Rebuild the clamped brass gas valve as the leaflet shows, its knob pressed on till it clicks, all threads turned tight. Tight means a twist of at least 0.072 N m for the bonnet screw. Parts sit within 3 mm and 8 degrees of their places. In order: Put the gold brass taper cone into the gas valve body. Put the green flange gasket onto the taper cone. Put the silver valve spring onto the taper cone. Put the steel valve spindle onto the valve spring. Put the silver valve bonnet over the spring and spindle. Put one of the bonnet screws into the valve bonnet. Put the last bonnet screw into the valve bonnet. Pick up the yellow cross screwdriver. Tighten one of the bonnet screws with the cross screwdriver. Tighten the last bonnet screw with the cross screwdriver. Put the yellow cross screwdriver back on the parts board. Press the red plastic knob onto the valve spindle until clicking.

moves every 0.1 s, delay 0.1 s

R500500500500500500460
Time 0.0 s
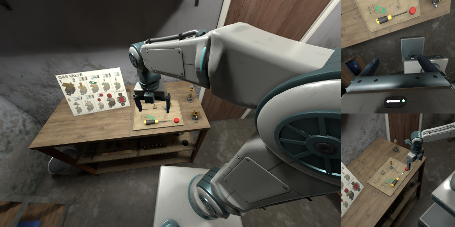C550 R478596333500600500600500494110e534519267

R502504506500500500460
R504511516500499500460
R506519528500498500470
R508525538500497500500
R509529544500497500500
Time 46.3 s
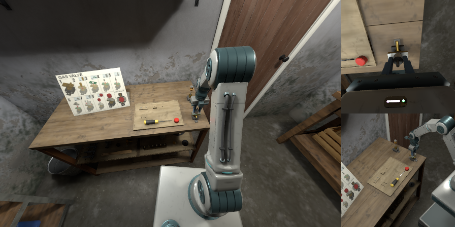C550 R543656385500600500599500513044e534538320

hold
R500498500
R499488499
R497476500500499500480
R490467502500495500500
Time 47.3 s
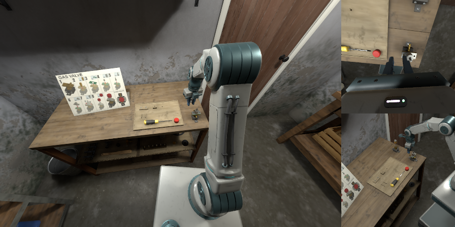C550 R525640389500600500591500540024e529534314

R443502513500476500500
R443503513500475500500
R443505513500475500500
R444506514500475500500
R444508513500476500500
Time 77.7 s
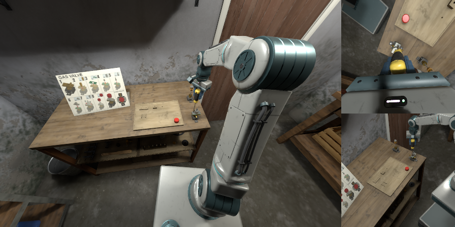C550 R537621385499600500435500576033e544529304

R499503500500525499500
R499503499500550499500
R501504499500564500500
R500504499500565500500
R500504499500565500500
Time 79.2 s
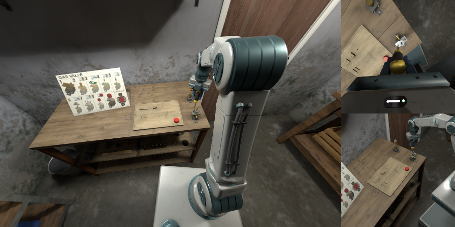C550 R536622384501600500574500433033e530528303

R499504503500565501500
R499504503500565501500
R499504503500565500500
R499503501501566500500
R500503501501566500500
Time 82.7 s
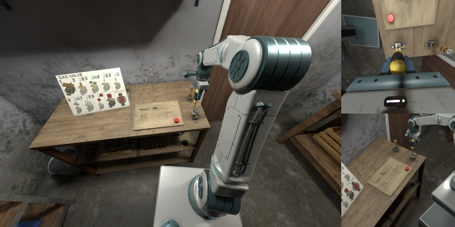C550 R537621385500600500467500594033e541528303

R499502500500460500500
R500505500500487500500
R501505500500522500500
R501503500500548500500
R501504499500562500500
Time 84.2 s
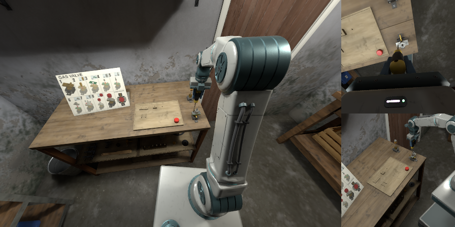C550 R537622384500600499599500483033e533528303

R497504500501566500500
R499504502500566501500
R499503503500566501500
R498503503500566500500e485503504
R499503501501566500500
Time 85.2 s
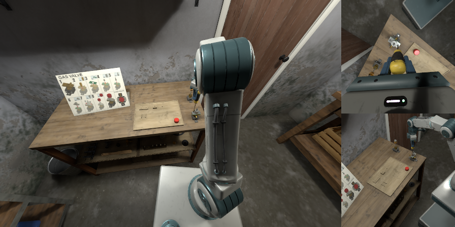C550 R536622385500600500419500441033e521530305

hold
hold
R500503501500501501500
hold
R500503500
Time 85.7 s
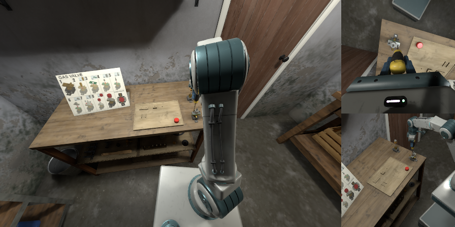C550 R536622385500600500411500454033e520531305

R500501500
R500498500
R499496500500487500500
R499496500500463500500
R499498499500444500500
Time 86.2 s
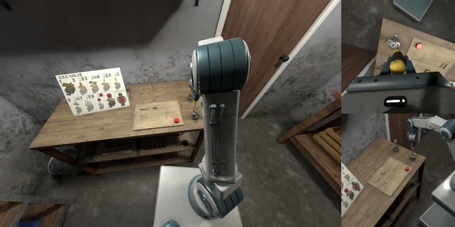C550 R536621385500600500423500437033e521530304

R499500498500436500500
R499500497500435500500
R500499497500435500500
R501500499499436500500
R501500499499435500500
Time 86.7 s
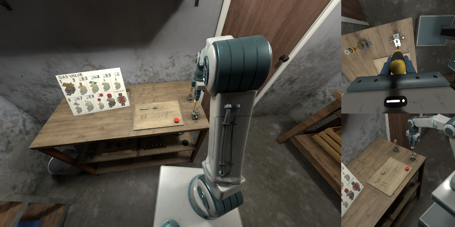C550 R536621384500600500523500403033e527529303

R501500499499435500500
R501499498500435500500
R502500499500436500500
R502500499500435500500
R503500501499435500500
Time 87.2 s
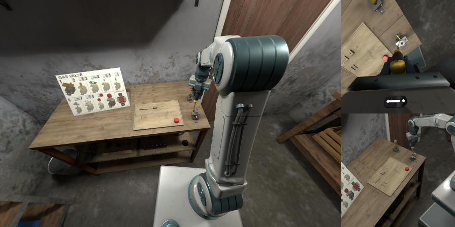C550 R536621383500600500598500478033e533528302

R502499501499435500500
R502500500500435500500
R501500500500435500500
R502500501500435500500
R502500502500435500500
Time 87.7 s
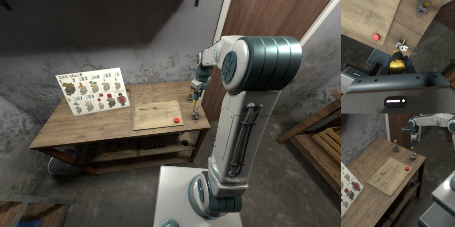C550 R537621384500600500562500579033e537528303

R501500502500436500500
R500499501500436500500
R499500501500435500500e505501502
R500500502500435500500
R499501501500448500500
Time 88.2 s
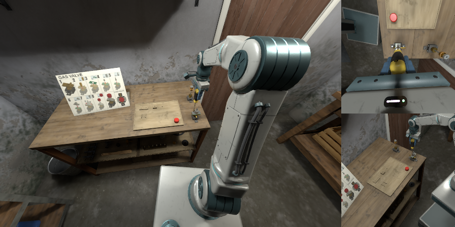C550 R537621385500600500466500594033e541528303

R500504501500472500500
R500505500500505500500
R501504500500537500500
R501504499500557500500
R500503499500565500500
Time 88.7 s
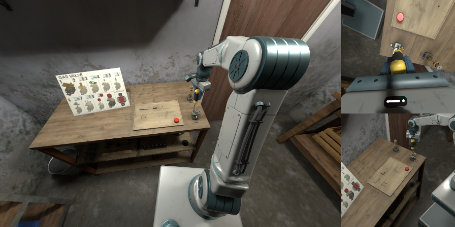C550 R537622385500600500462500593033e541529304

R500503498500566500500
R500504499500566500500
R499504499500566500500
R499504499500566500500
R498504498501566500500
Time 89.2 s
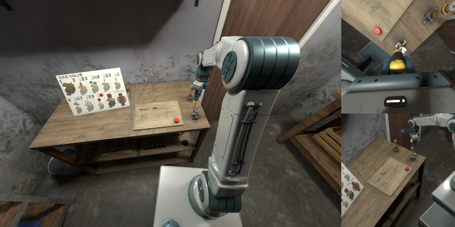C550 R537622384500600500567500574033e537528304

R498504498501566500500
R498504500500566500500
R497504501500566500500
R497504501500566500500
R497504501501566500500
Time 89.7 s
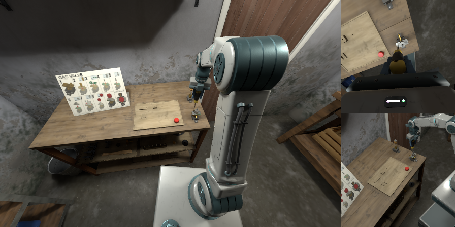C550 R536622384501600500592499461033e531528303

R499504501501566501500
R499504501501566501500e487503502
R499504501501566501500
R499504503500566500500
R499504503500566500500
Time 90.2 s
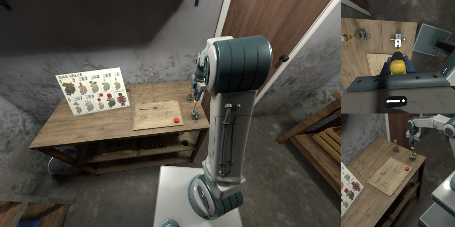C550 R536622384500600500516500401033e527529303

R499504503500566500500
R500504501501566500500
R500504501501566500500
R500504501501553500500
R500504501500529500500
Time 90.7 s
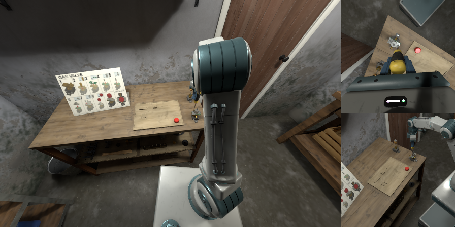C550 R536622385500600500419500442033e521530305

hold
hold
hold
R499500500
R499497500500497500500
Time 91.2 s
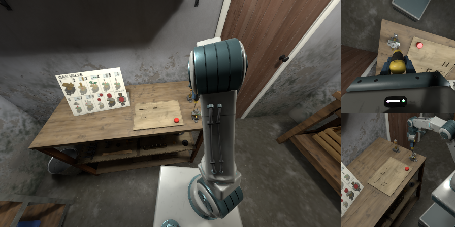C550 R536622385500600500411500454033e519531305

R500496500500476501500
R500497499500452501500
R500498498500438500500
R499499498500436500500
R499500498500435500500
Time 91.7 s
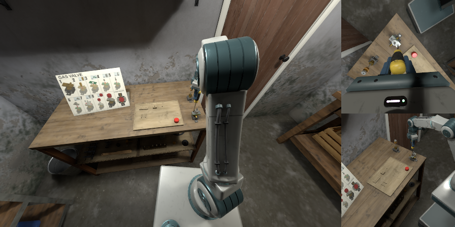C550 R536621384500600500467500405033e524529303

R501500498500435500500
R501500499499435500500
R501500499499436500500
R501500498500436500500
R501500498500435500500
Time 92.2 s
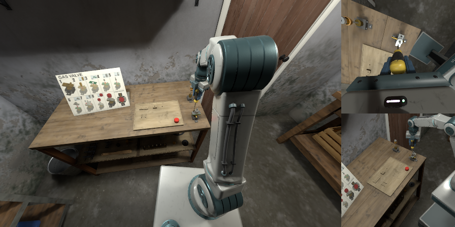C550 R536621384500600500562500422033e529528303

R502499499500435500500
R502500501499435500500
R503500500500435500500
R502500500500435500500
R502499501500435500500
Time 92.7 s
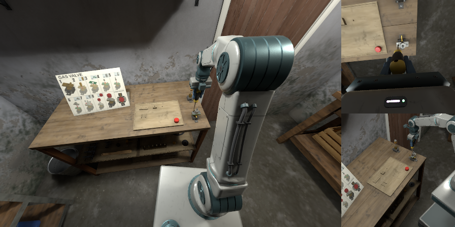C550 R537621384500600500594500533033e535528302

R502500501500435500500
R502500501500435500500
R501500501500435500500
R500499502500435500500e504501502
R500500502500436500500
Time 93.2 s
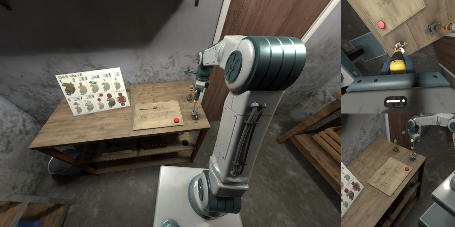C550 R538621384500600500510500599033e539528303

R499500502500436500500
R499500502500439500500
R500503501500460500500
R499505500500487500500
R500504499500522500500
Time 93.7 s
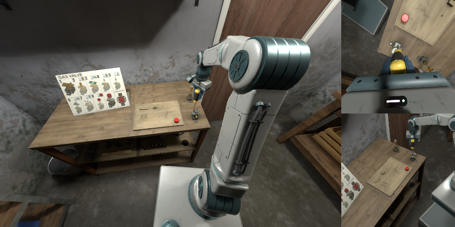C550 R537621385500600500437500578033e541529304

R501504499500548500500
R500504499500562500500
R500503499500565500500
R500503499500566500500
R499504498501567500500
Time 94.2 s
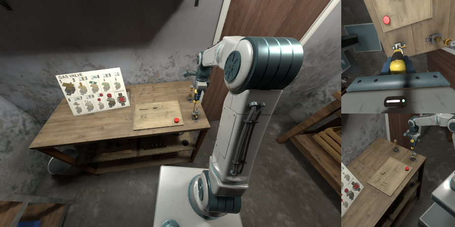C550 R537622385500600500517500599033e539528304

R499504498501566500500
R498504498501566500500
R499504500500566501500
R497504500500566500500
R497504501500566500500
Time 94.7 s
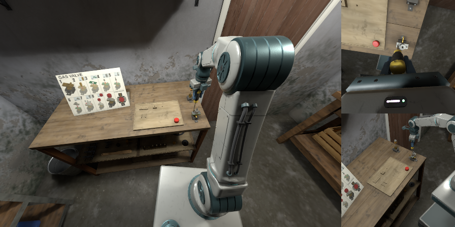C550 R537622384500600500599500517033e533528303

R497504500501566500500
R499504501501566501500
R499504501501566501500
R499504502500566501500
R498504503500566500500e485502503
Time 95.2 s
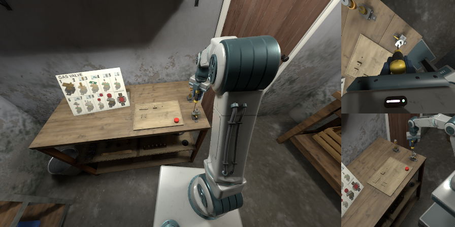C550 R536622384500600500558500418033e529529304

R498504501501566500500e484503503
R499504501501566500500
R500504501501566500500
R500504503500566500500
R500504502500566500500
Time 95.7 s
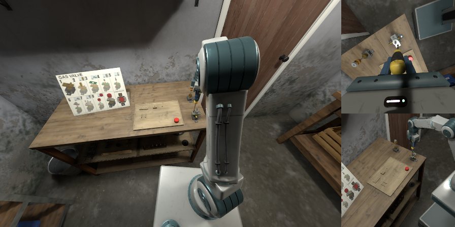C550 R536622385500600500452500412033e522530305

R500504502500562500500
R500503500501542500500
hold
R499503500500504500500
hold
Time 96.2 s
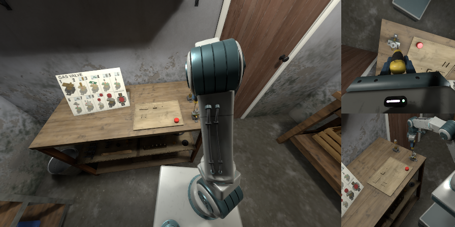C550 R536622385501600500411501454033e518531305

hold
R500500500
R501497500500496501500
R500496500500476501500
R499497499500452500500
R500499499500439500500
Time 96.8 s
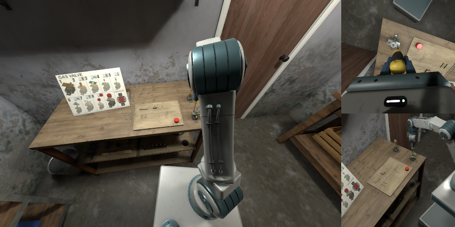C550 R536621385500600500423500437033e520530304

R500499498500436500500
R500499497500435500500
R500499497500435500500
R500500499499435500500
R501500500499436500500
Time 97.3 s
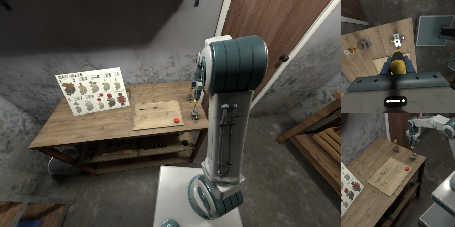C550 R536621384500600500523500403033e527529303

R501500499500435500500
R502500498500435500500
R502500498500435500500
R502500500500435500500
R502499500500435500500
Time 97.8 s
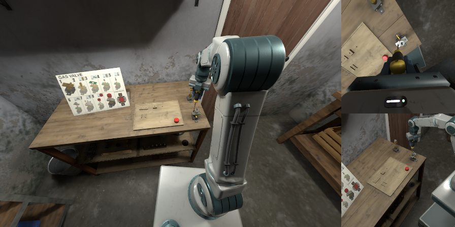C550 R536621383500600500598500478033e532528302

R503499500500435500500
R502500502499436500500
R502500501500436500500
R501500502500435500500
R501500501500435500500
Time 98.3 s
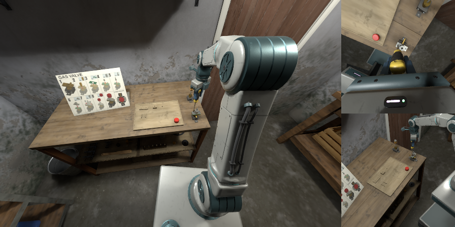C550 R537621384500600500562500578033e537528303

R500500502500435500500
R500500502500435500500e505500501
R499499502500435500500
R499500501500439500500
R500503501500460500500
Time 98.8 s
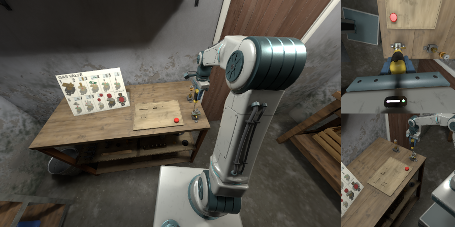C550 R537621385500600500456500590033e541529304

R500505500500488500500
R499504498501522500500
R501504499500548500500
R500504499500562500500
R499503499500565500500
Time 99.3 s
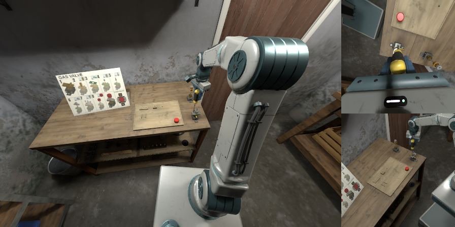C550 R537622385500600500473500596033e539529304

R500503499500566500500
R499504498501566500500
R500504499500566501500
R498504498501566500500
R498504500500566500500
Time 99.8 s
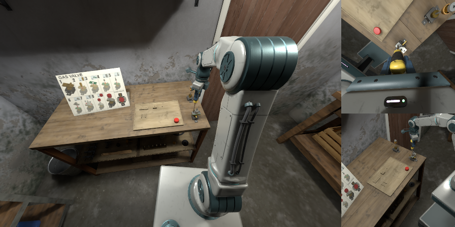C550 R537622384500600500575500567033e535528304

R498504500500566500500
R499504501500566501500
R497504500501566500500
R498504500501566500500
R498504501501566500500e486502501
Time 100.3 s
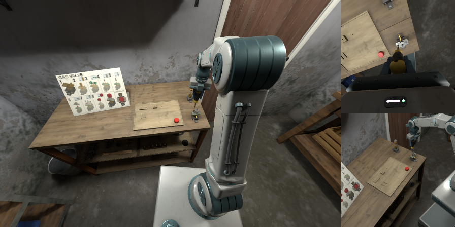C550 R536622384500600500592499462033e530528303

R499504501501566501500
R498504503500566500500
R499504503500566500500
R499504503500566500500
R500504502501566500500
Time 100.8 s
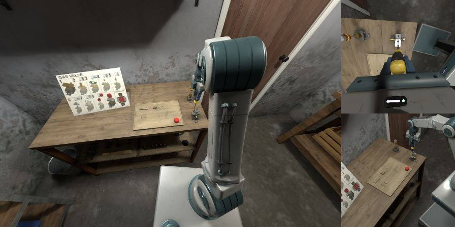C550 R536622384500600499517499401033e525529304

R500503501501566500500
R500503501501566500500
R500503501501562500500
R500503501500541500500
R500503501500518500500
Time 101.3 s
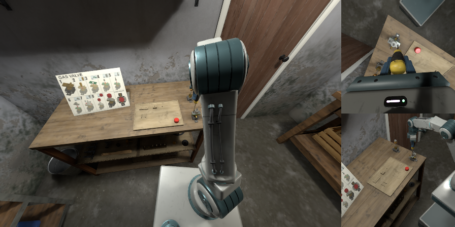C550 R536622385500600500419500441033e519531305

hold
hold
R500500500
R499497500500497500500
R499496500500476500500
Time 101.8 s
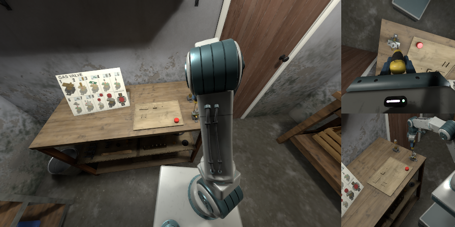C550 R536622385500600500412500453033e518531305

R499497499500452500500
R500499498500438500500
R499499498500436500500
R499499497500436500500
R500500499499435500500
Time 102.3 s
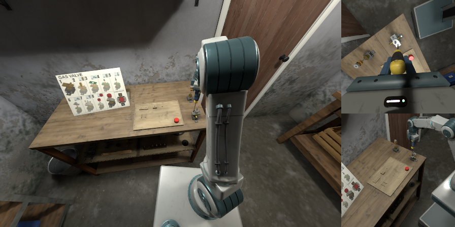C550 R536621384500600500489501401033e524529303

R501500499499435500500
R501500499499435500500
R501500497500435500500
R502499498500435500500
R502499499500436500500
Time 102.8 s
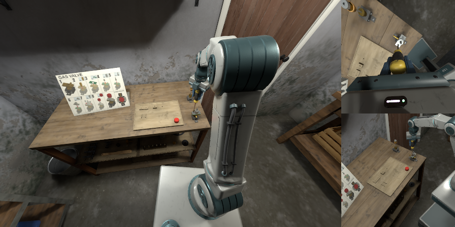C550 R536621383500600500585500447033e530528303

R502499501499436500500
R502500501499435500500e506500502
R503500500500435500500
R502500501500435500500
R502500501500435500500
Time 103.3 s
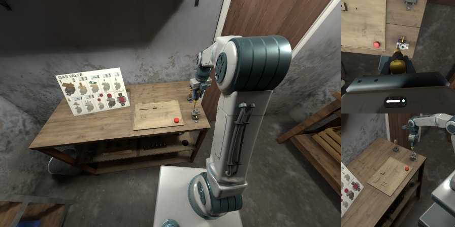C550 R537621384500600500585500553033e534528303

R502500501500435500500
R501500501500435500500
R500499501500435500500
R500500502500435500500
R500500502500435500500
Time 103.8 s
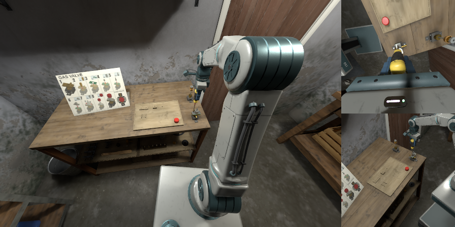C550 R537621384500600500488500599033e539528303

R500500502500440500500
R499503501500460500500
R499505501500487500500
R500504499500522500500
R501504499500548500500
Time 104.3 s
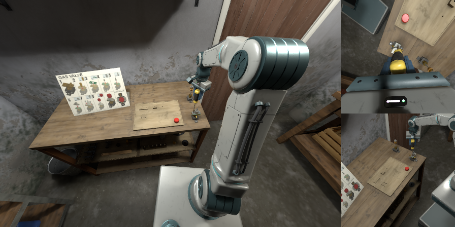C550 R537622385500600500445500583033e541529304

R500504499500562500500
R500503499500565500500
R499503497501566500500
R499504498501567500500
R498504499500566500500e487501500
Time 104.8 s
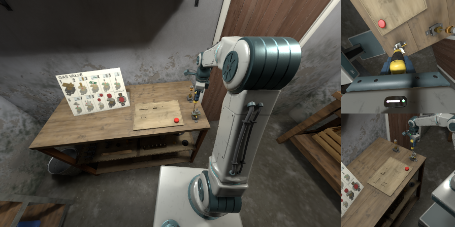C550 R537622384500600500538499592033e537528304

R499504499500566501500
R499504500500566501500
R497504499501566500500
R497504501500566500500
R497504501500566500500
